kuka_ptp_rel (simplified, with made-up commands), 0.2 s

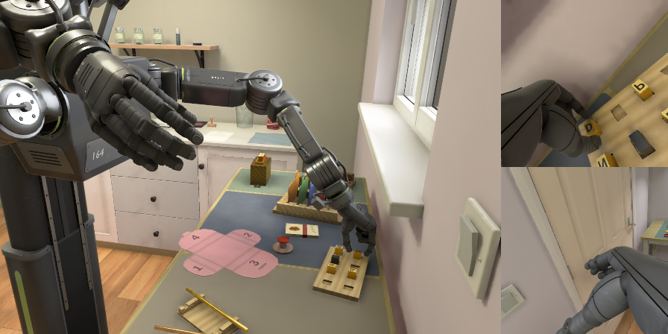R joints 17 106 6 134 60 -65 136, 482 -341 425, 73 37 -57, 47 -88 2, 81, tips 13 -10 103, 18 89 104, 3 90 105, -11 90 102, -24 88 86. L joints 89 28 -122 75 55 -35 71, 650 156 33, 1 0 -100, -100 8 -1, 16, tips 13 -20 104, 13 -59 106, 5 -37 62, -8 -33 56, -18 -32 50. Torso joints 782. Base. Camera 653 -664 513, -30 89 -34, 95 32 1

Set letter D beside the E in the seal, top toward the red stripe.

R: PTP_REL {A1 0.02, A2 -0.03, A3 -0.04, A4 -0.04, A5 0.00, A6 0.02, A7 -0.05}
L: PTP_REL {A1 -0.30, A2 0.06, A3 0.33, A4 -0.05, A5 -0.25, A6 -0.12, A7 -0.07}
L: GRIP(15.3)
